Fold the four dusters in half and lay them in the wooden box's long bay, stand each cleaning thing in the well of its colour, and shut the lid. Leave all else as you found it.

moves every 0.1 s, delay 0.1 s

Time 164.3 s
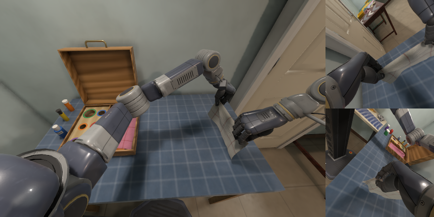C546 R571594301500600500400500497000t516543623i522556625m504555624r487551622l472553609e625573241 L567594350500600499400500492000t515463625i521449626m504451627r487453622l472410609e472569325 E514546

R473488502500501500500e498492515 L473488502
R469489502e497492517 L469489503
R466491503e496492519 L466490503
R465492503 L465492503500499501500
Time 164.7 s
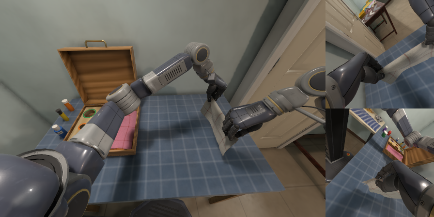C546 R560589302500600500400500498000t516543623i522556625m504555624r487551622l472553609e624569247 L555589351501600500400501491000t515463625i521449626m504451627r487453622l472410609e464569327 E514546

R465493503 L464494503
R465495503500501500500 L465495503
R467497503 L467497503
R469498503 L469498503
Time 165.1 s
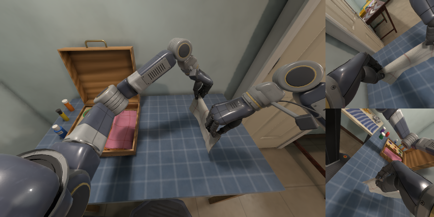C546 R543586304500600500400500499000t516543623i522556625m504555624r487551622l472553609e620565260 L538587353500600500400500490000t515463625i521449626m504451627r487453622l472410609e449572328 E514546

R470499503 L470498503
R470499502 L470498503500499500500e476503497
R470498502 L470499503
R470498503 L470499503
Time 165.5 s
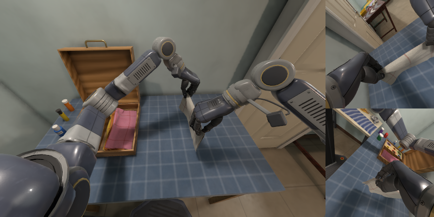C546 R531586305500600500400500499000t516543623i522556625m504555624r487551622l472553609e616563267 L527586354500600500401500489000t515463625i521449626m504451627r487453622l472410609e442574327 E514546

R471499503 L470499503
R470499503 L470499503
R470499503e484494519 L470499503
R470499503e483491518 L470498503
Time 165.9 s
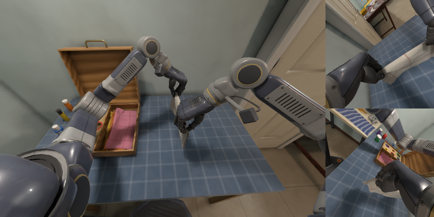C546 R518586307500600500400500499000t516543623i522556625m504555624r487551622l472553609e609561276 L514586356500600500401500489000t515463625i521449626m504451627r487453622l472410609e433576325 E514546

R470499503 L470499503e481502493
R471500503 L470499503e481503492
R472500502 L472499503500499500500e483501493
R474500502 L475500503
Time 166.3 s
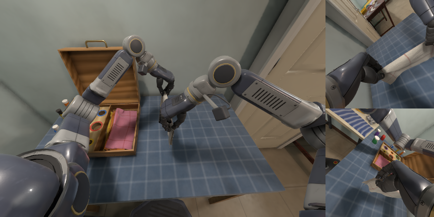C546 R504586310500600500400500499000t516543623i522556625m504555624r487551622l472553609e599556286 L500586358500600500401500488000t515463625i521449626m504451627r487453622l472410609e422578321 E514546

R480499502 L480499502
R486499501 L485499501
R493499499 L493499500
hold
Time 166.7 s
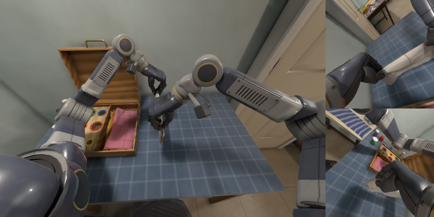C546 R497586310500600500400500499000t516543623i522556625m504555624r487551622l472553609e594555290 L493586359500600500401500488000t515463625i521449626m504451627r487453622l472410609e419579319 E514546

hold
hold
hold
R501500499 L501500499
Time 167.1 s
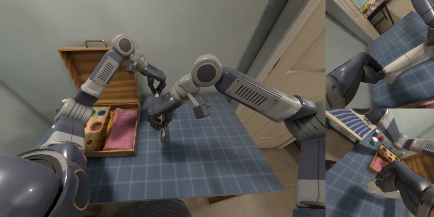C546 R497586310500600500400500499000t516543623i522556625m504555624r487551622l472553609e593555290 L493586359500600500401500488000t515463625i521449626m504451627r487453622l472410609e419579319 E514546

R502500498
hold
L501499498
hold
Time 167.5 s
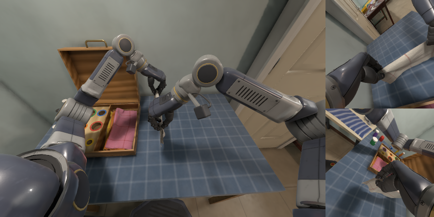C546 R498586310500600500400500499000t516543623i522556625m504555624r487551622l472553609e594556290 L493586359500600500401500488000t515463625i521449626m504451627r487453622l472410609e419579319 E514546

hold
hold
hold
hold
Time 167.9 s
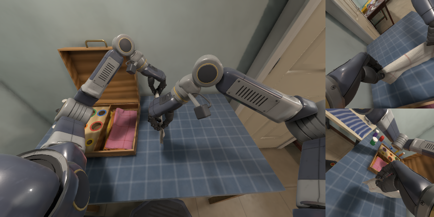C546 R498586310500600500400500499000t516543623i522556625m504555624r487551622l472553609e594556290 L493586359500600500401500488000t515463625i521449626m504451627r487453622l472410609e419579319 E514546

hold
hold
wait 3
R495499499 L496499499
R490498500 L490499500
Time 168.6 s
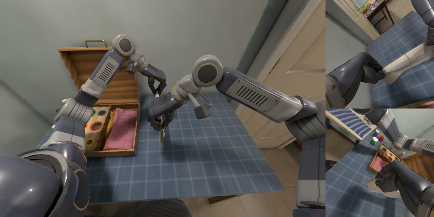C546 R498586310500600500400500499000t516543623i522556625m504555624r487551622l472553609e593556290 L493586359500600500401500488000t515463625i521449626m504451627r487453622l472410609e418579319 E514546

R484498500 L483498500
R479498500 L479498500
R476498500e480494510 L476497500
R475498499e480493509 L475498500
